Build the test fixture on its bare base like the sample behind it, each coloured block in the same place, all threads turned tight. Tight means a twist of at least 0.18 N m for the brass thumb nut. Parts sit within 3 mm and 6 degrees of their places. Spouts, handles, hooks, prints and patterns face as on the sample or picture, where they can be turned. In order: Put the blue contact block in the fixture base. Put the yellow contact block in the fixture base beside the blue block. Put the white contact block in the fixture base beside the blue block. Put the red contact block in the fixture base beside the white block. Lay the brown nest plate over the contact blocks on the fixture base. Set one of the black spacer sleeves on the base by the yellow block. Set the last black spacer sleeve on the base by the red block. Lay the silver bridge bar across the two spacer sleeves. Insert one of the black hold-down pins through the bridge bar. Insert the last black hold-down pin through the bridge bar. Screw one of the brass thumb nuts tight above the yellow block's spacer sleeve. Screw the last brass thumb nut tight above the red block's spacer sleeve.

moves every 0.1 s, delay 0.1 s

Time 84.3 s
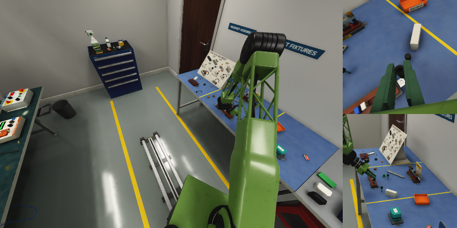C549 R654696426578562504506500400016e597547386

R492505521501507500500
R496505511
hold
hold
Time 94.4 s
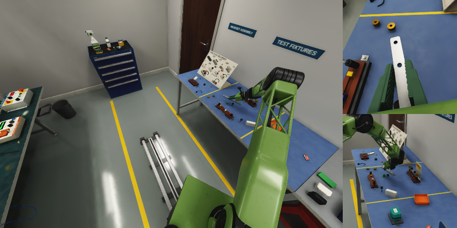C549 R650705487447568551568499573020e644584384

R471487464499514500500
R471488463499515500500
R473492465499513500500
R476496470499511500500
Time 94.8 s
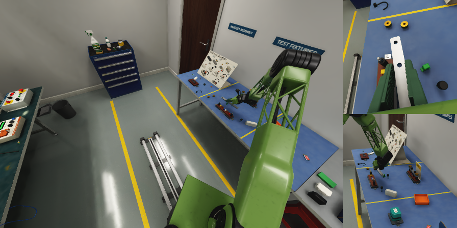C549 R638699471459568561583499556020e636561379

R482503478499508500500
R488506485500505500500
R494505493
hold
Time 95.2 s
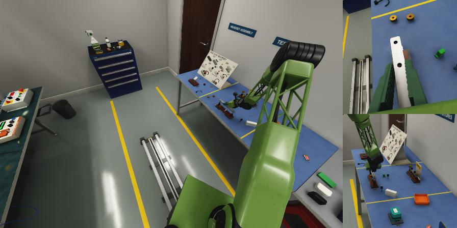C549 R631701462466568565588499547020e631553377

hold
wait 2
R500500500
R500501500
R500503500499500501500
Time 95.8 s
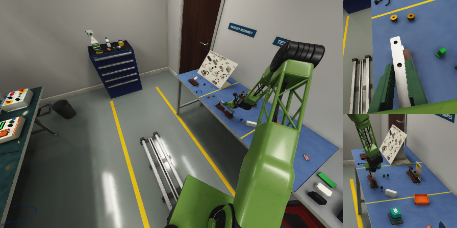C549 R631701462466568564588499548020e630553377

R500505500
R500506500
R500506500
R500506500
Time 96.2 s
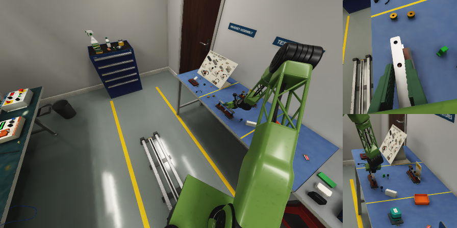C549 R631703462465569564588501548020e631555378

R500506500
R500506500
R500505500
R500505500
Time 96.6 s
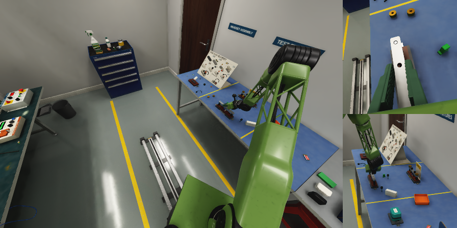C549 R631705462465569564588501548020e631557379

R500505500
hold
R500501500
hold
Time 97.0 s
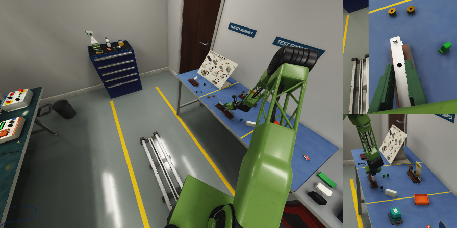C549 R631707462465568564588501548020e632558379

hold
R500501500500500500510
R500501500500500500506
hold
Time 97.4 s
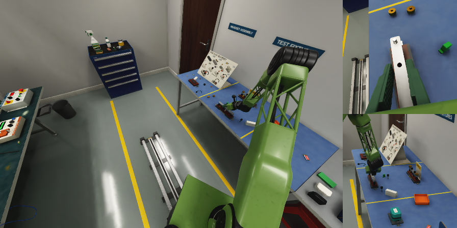C549 R631707462465568564588500548030e632559380

hold
hold
hold
R500490500
R501481499499501500500
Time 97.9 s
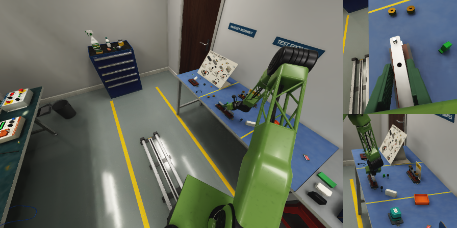C549 R631707462465568564588500548026e632559380

R504480493493504499500
R507487486487508498500
R510491482483512497500
R512494479482514496507
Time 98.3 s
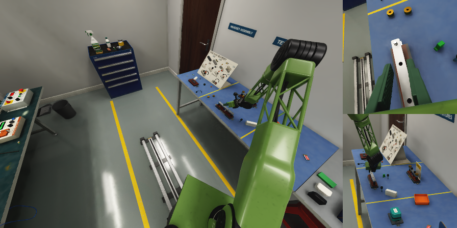C549 R633700459470575559591504542026e629549376

R513497481484515494500
R512499482486516492500
R511499482488516492500
R511500482490516491500
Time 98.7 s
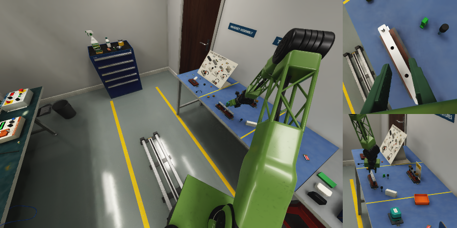C549 R638698451488588545598503520033e623541373

R513500482492516490500
R512500482494516490500
R509501485496512492500
R505502491498507495500
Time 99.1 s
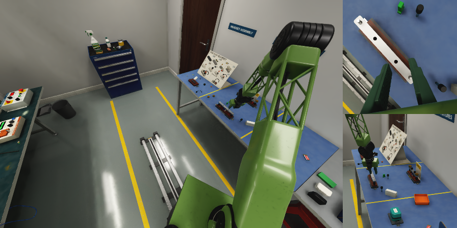C549 R643698444509593535600492497033e617536373

R503501495500504496500
R502500496501504497500
R502501496501504497500
R503501495501503497500
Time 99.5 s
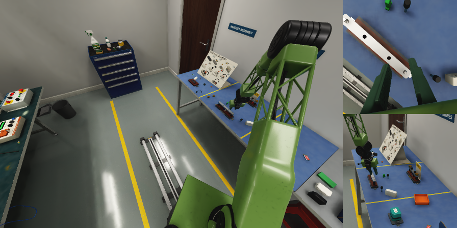C549 R645698441518593532598485488033e615535373

R504500495501503497500
R503500495501504497500
R503500495501504497500
R502500496500504497500
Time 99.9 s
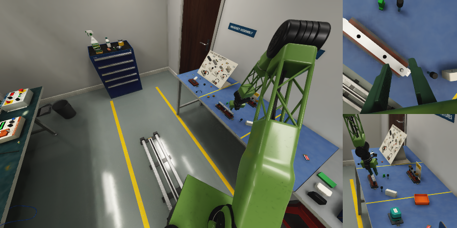C548 R646698439523592532597481483033e614535374

R503500496500504497500
R503501496500504497500
R503501495500504497500
R506500491503507495500
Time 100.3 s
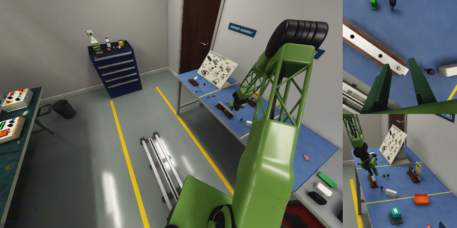C549 R648698437529591531595478477033e612535374

R509501487506510493500
R511501485507512492500
R512501485509513492500
R514502483512513493500
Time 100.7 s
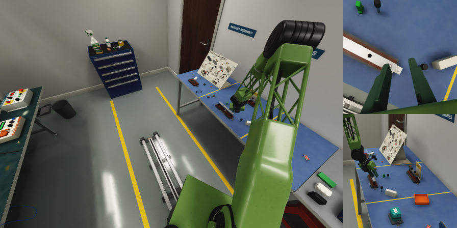C549 R651698432541585532588471463033e611536375

R515503482515512493500
R515504482517512495500
R514505483520511498500
R514507485521510500500
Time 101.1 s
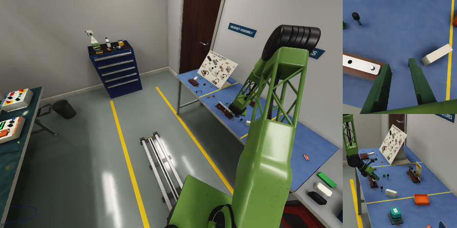C549 R657699425555573540577474442033e614540377

R512509489519508502500
R509509494516505503500
R506509496511503503500
R505509499506502502500
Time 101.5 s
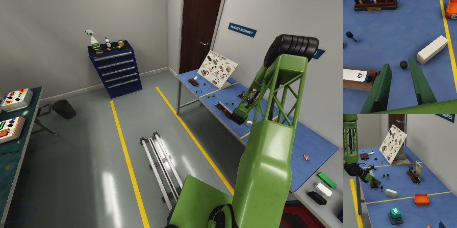C549 R662703420559562553570495429033e622549379

hold
R501502500501500500500
hold
hold
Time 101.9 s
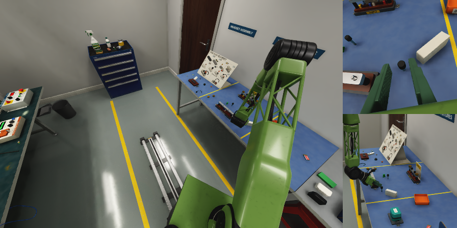C549 R664705420558560555569500427033e624552380

R504506504500500500495
R508512508500500500491
R510515509
R508512507
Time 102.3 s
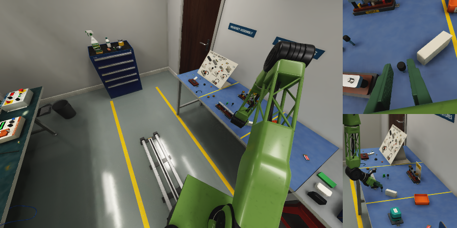C549 R665708421558560555569500427024e626555380

R505508504
R503505503
hold
hold
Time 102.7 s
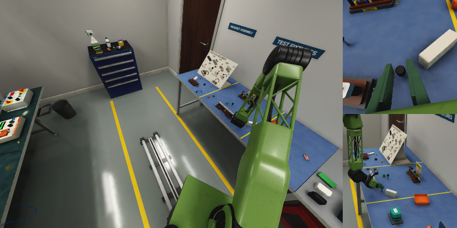C549 R668712424558560555569500427024e628559382

R500500500500500500476
hold
hold
hold
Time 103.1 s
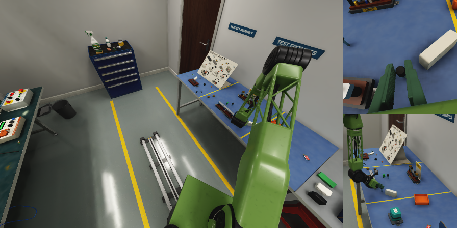C549 R668712424558560555569500427017e628559382

hold
hold
hold
hold
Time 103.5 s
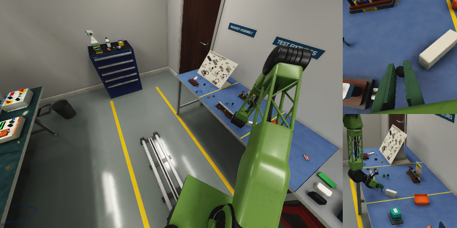C549 R668712424558560555569500427015e628559382

R499490500
R498480502
R491470508
R484468516
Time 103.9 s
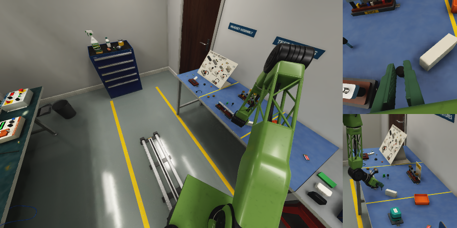C549 R668707424558559555569500427015e626555380

R477469523
R473473527
R470479531
R469484532
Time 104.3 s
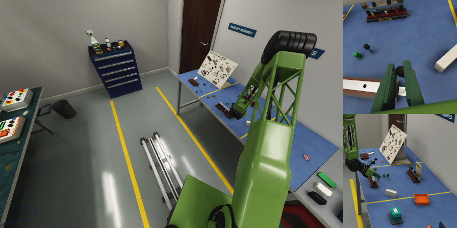C548 R659695433558560555569500427015e614543379

R471493530
R474502526
R482510518
R491514509
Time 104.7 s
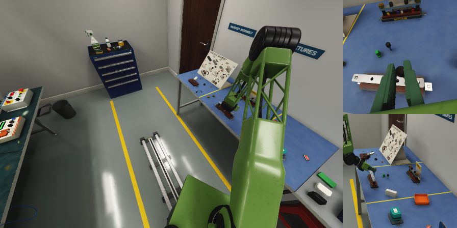C549 R646691446558560555568500427015e601542382

R497510503500500500500
hold
R500500500
hold
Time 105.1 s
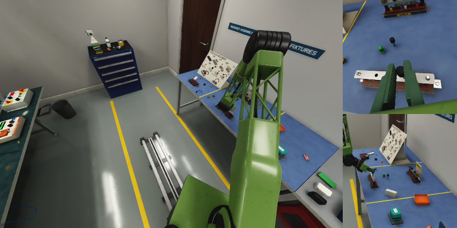C549 R643695448558560555568500427015e599545385

hold
hold
R500501500
R501502500499500500500
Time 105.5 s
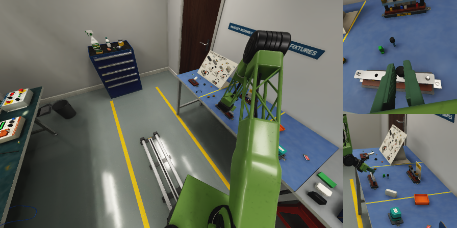C549 R644695448558560555568500427015e599545385

R501504500
R500505500
R500506501
R500506500
